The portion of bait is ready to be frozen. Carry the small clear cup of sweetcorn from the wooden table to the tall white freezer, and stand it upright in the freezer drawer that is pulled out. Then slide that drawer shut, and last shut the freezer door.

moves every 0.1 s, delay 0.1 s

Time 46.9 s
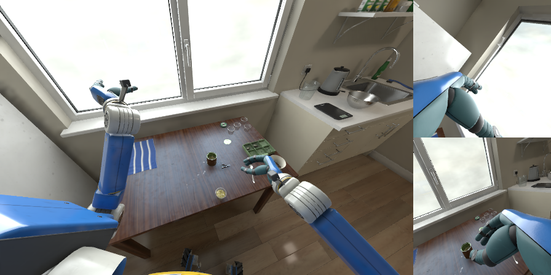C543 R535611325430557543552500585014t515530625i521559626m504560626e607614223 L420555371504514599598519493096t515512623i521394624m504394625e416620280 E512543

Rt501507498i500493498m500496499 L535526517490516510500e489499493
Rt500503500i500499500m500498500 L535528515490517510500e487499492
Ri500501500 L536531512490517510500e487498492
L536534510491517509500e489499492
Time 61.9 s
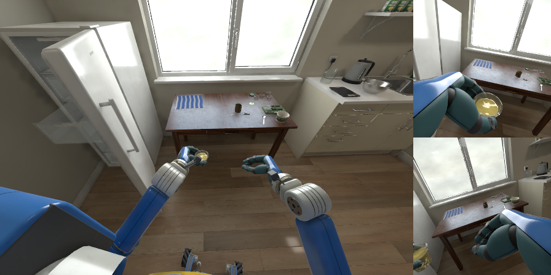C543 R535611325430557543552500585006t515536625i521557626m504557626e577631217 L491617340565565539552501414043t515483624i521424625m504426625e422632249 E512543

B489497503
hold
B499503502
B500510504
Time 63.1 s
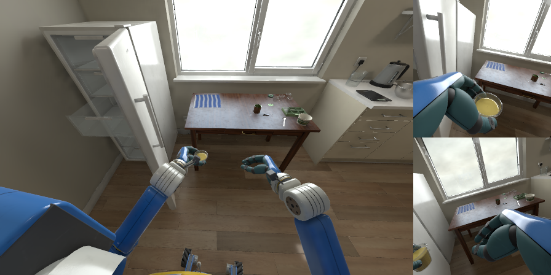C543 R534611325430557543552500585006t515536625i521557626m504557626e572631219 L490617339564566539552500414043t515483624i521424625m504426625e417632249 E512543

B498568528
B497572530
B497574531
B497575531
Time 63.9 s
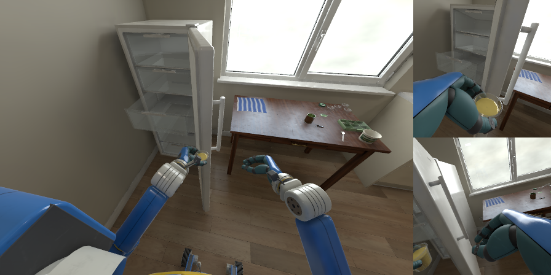C543 R535611325430557543552500585006t515536625i521557626m504557626e573631218 L491617339565565539552500414043t515483624i521424625m504426625e418632249 E512543

B497572530
B497568528
B498563527
B498558524
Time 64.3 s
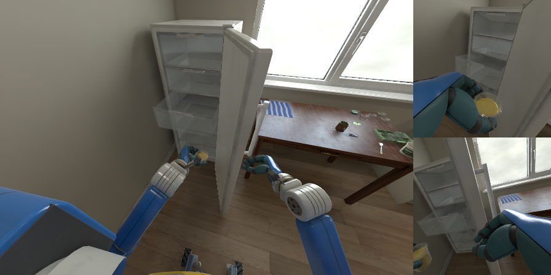C543 R536611324430558543552500585006t515536625i521557626m504557626e575631218 L491617339565565539552500414043t515483624i521424625m504426625e420632249 E512543

B498554522
B498547519
B499539517
B500532514
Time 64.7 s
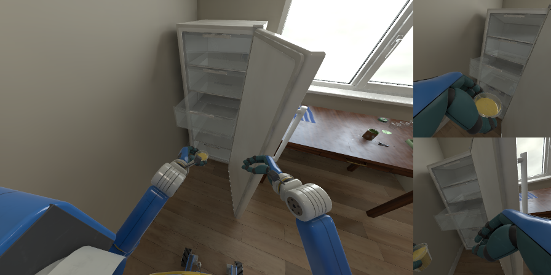C543 R536611324430558543552500585006t515536625i521557626m504557626e577631217 L492617339565565539552500414043t515483624i521424625m504426625e422632249 E512543

B500525510
B499517507
B499509504
B503505500
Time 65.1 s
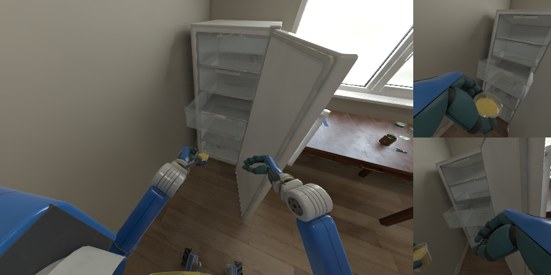C543 R536611324430558543552500585006t515536625i521557626m504557626e579631216 L492617339565565539552500414043t515483624i521424625m504426625e425632249 E512543

B511510496
B522520492
B532531489
B540538486
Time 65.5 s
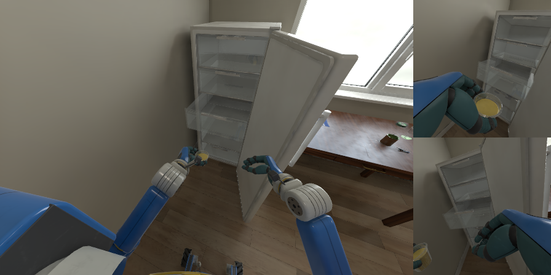C543 R534611326430556543552500585006t515536625i521557626m504557626e573631222 L490616340564566540552501414043t515483624i521424625m504426625e418632254 E512543

B545542485
B547544484
B545542485
B540536486
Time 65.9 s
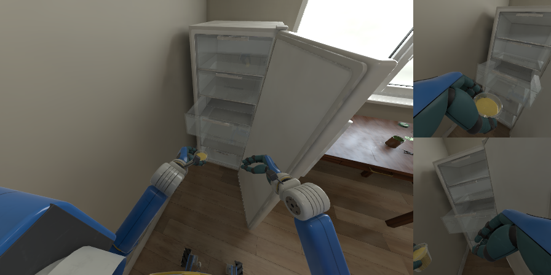C543 R535611325430558543552500585006t515536625i521557626m504557626e576631219 L490617339565565539552500414043t515483624i521424625m504426625e421632252 E512543

B533529489
B523520492
B511511496
hold
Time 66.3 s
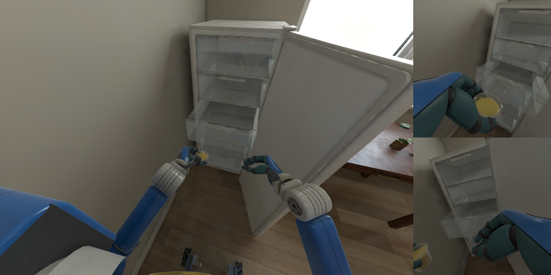C543 R536611324430558543552500585006t515536625i521557626m504557626e579631215 L492617338565565539552500414043t515483624i521424625m504426625e425632248 E512543

hold
hold
hold
hold
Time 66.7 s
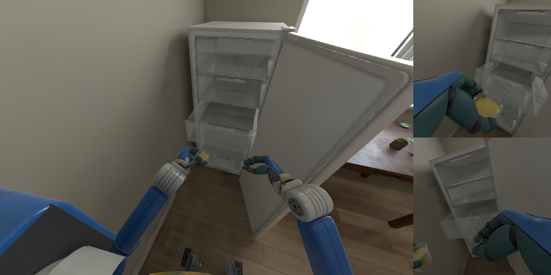C543 R536611325430557543552500585006t515536625i521557626m504557626e577631218 L491617339565565539552501414043t515483624i521424625m504426625e423632250 E512543

hold
hold
hold
hold
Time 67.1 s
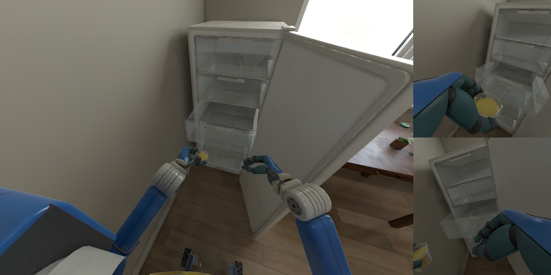C543 R535611325430557543552500585006t515536625i521557626m504557626e577631217 L491617339565565539552500414043t515483624i521424625m504426625e423632249 E512543

hold
hold
hold
hold
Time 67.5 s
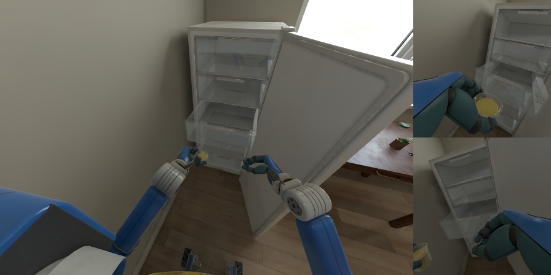C543 R535611325430557543552500585006t515536625i521557626m504557626e577631217 L491617339565565539552500414043t515483624i521424625m504426625e422632249 E512543

hold
hold
hold
hold
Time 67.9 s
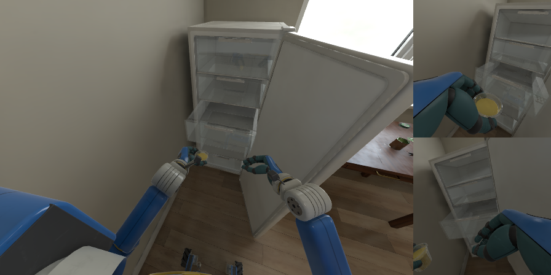C543 R535611325430557543552500585006t515536625i521557626m504557626e577631217 L491617339565565539552500414043t515483624i521424625m504426625e423632249 E512543

hold
B502501500
B507503498
B515506496
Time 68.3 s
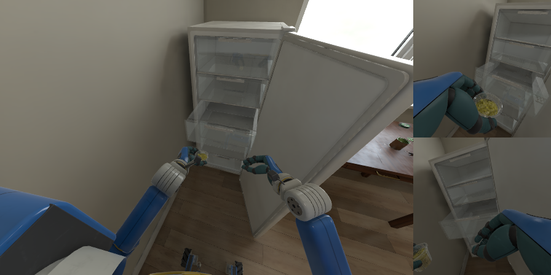C543 R535611325430557543552500585006t515536625i521557626m504557626e577631218 L491617339565565539552500414043t515483624i521424625m504426625e422632250 E512543

B524509493
B532511491
B539514489
B546516487
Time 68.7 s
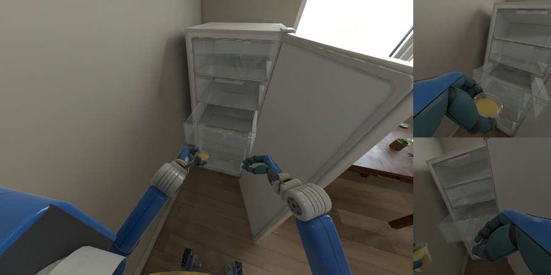C543 R535611325430557543552500585006t515536625i521557626m504557626e577631220 L491617340565565539552501414043t515483624i521424625m504426625e422632253 E512543

B553519485
B558520483
B562521482
B566523481
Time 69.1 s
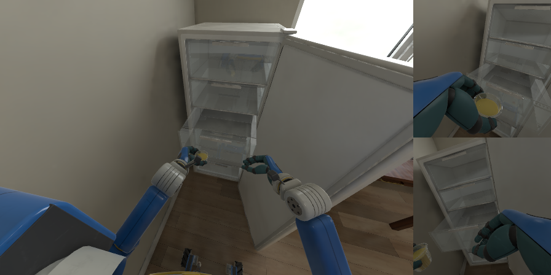C543 R535611325430557543552500585006t515536625i521557626m504557626e577631220 L491617339565565539552500414043t515483624i521424625m504426625e422632254 E512543

B569524480
B570524480
B571524480
B571525480
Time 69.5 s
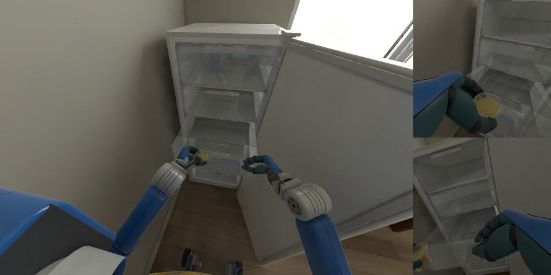C543 R535611325430557543552500585006t515536625i521557626m504557626e577631220 L491617339565565539552500414043t515483624i521424625m504426625e423632254 E512543

B569524480
B567523481
B563522482
B558521484
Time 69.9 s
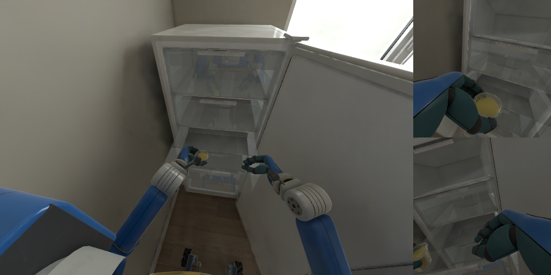C543 R535611324430557543552500585006t515536625i521557626m504557626e577631219 L491617339565565539552500414043t515483624i521424625m504426625e423632252 E512543

B554519485
B549517486
B541514488
B533512490
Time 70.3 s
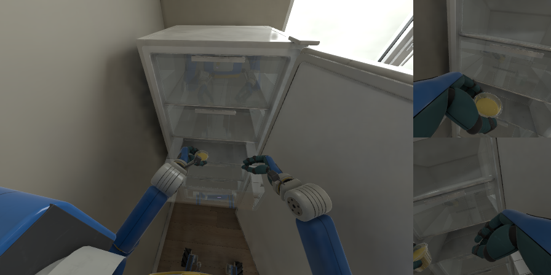C543 R535611324430557543552500585006t515536625i521557626m504557626e578631218 L491617339565565539552500414043t515483624i521424625m504426625e423632251 E512543

B526509493
B518507495
B509503497
hold
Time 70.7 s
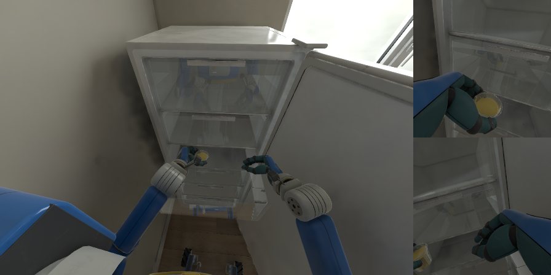C543 R535611324430557543552500585006t515536625i521557626m504557626e578631216 L491617339565565539552500414043t515483624i521424625m504426625e423632248 E512543

hold
hold
hold
hold
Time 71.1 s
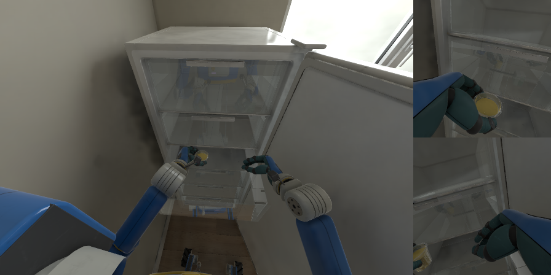C543 R535611325430557543552500585006t515536625i521557626m504557626e577631217 L491617339565565539552500414043t515483624i521424625m504426625e422632250 E512543

hold
hold
hold
hold
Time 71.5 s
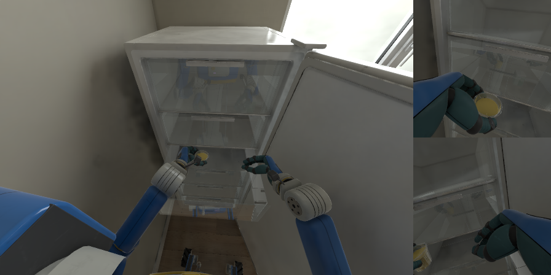C543 R535611325430557543552500585006t515536625i521557626m504557626e577631217 L491617339565565539552500414043t515483624i521424625m504426625e423632249 E512543

hold
hold
hold
hold
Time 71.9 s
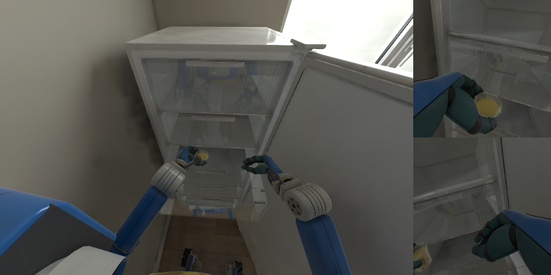C543 R535611325430557543552500585006t515536625i521557626m504557626e577631217 L491617339565565539552500414043t515483624i521424625m504426625e423632249 E512543

hold
hold
R500500498 L501499499
R501504492500498500500 L508501500500503500500
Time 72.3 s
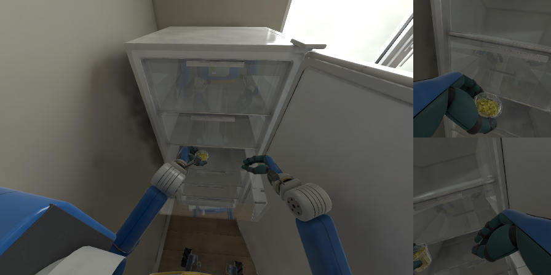C543 R535611325430557543552500585006t515536625i521557626m504557626e577631217 L491617339565565539552500414043t515483624i521424625m504426625e423632249 E512543

R502511485500497500500 L518503501500506500500
R503519474500495500500 L532507502500510500500
R504526466500493500500 L544510502500514500500
R506531460500491500500 L551512504500516500500e511498526
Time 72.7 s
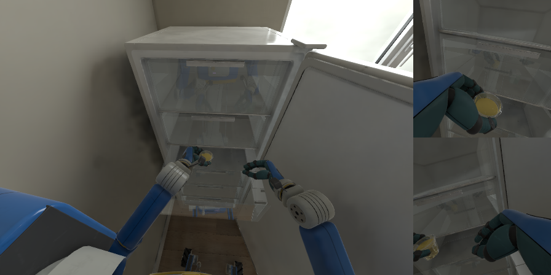C543 R536616318428557539548500588006t515536625i521557626m504557626e581629204 L500619340568566533543500410043t515483624i521424625m504426625e426632254 E512543

R506533458500490500500 L556513504500518500500e513497530
R506534457500490500500 L557513505500518500500e515495532
R504535457500490499500 L557514505500519500500e518494532
R501536459500490499500 L553514505500519500500e515492533
